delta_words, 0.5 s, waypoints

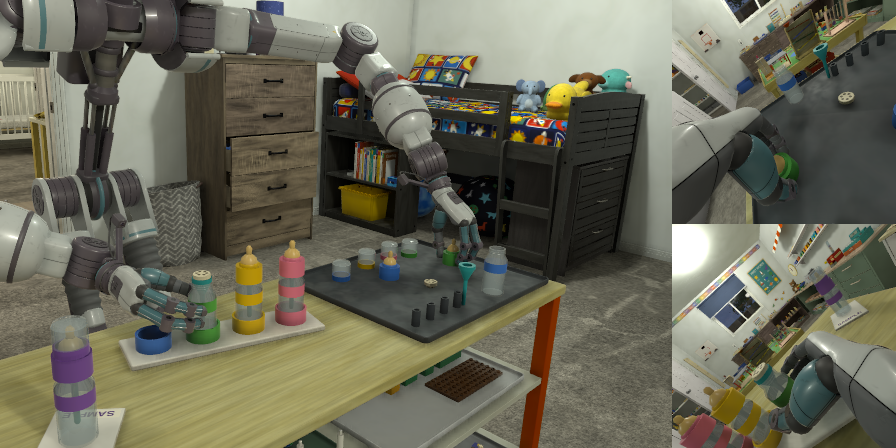R -227 435 993, 97 24 8, 8 1 -100, 62, tips 21 17 153, 30 100 154, 6 100 154. L 316 479 1469, 0 100 0, -70 0 72, 42, tips 22 -25 154, 30 -87 155, 5 -89 154. Base. Camera 509, 1 27 96, 100 -4 0

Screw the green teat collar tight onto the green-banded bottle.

R open 1t500500500i500500500m500500500 L left 1 up 12 near 1 close 19t503463488i499524493m501512496 B500500500
